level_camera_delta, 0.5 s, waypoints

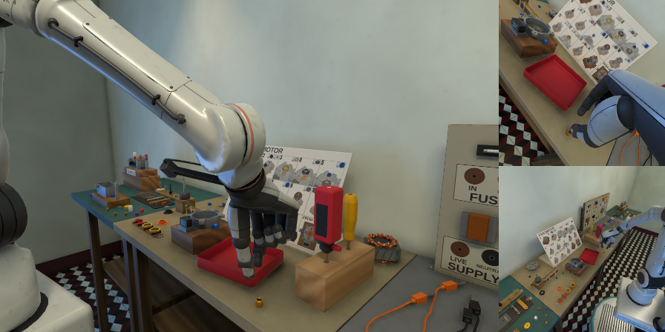R 5 282 530, 0 100 3, 41 -2 91, 8, tips 21 45 177, 22 88 178, 9 62 105, -14 57 94, -30 56 85. Base. Camera 366, 0 17 99, 100 1 0

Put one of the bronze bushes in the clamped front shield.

R513534482499514499499t500500499i501500499m500500500l501500500 B500500500
